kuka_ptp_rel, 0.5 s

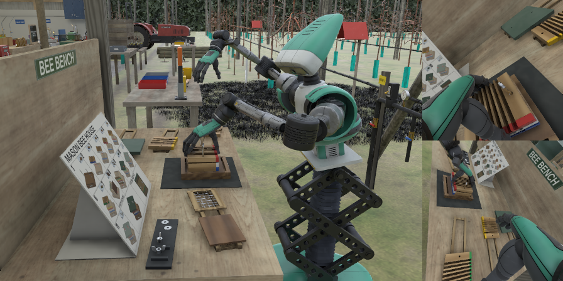R joints 142 69 -96 100 120 -82 -13, 476 -249 280, 0 0 -100, 64 77 0, 96, tips 15 -24 116, 21 118 117, 3 118 118, -13 119 114, -28 115 95. L joints 103 60 -85 123 59 -78 70, 523 165 74, 3 -4 -100, -100 -7 -2, 96, tips 16 13 123, 21 -109 122, 4 -109 124, -12 -109 121, -28 -101 104. Torso joints 180. Base. Camera 552 1513 547, -4 -95 -30, -100 5 0

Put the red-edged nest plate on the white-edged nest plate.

L: PTP_REL {A1 -0.23, A2 0.08, A3 -0.11, A4 0.08, A5 -0.28, A6 0.18, A7 0.10}
L: SET_thumb({thumb_x 2.2, thumb_y 11.7, thumb_z -1.6})
L: SET_index({index_x -1.7, index_y -9.6, index_z -2.5})
L: SET_middle({middle_x 0.5, middle_y -7.9, middle_z -0.8})
L: SET_ring({ring_x 0.2, ring_y -8.3, ring_z -1.9})
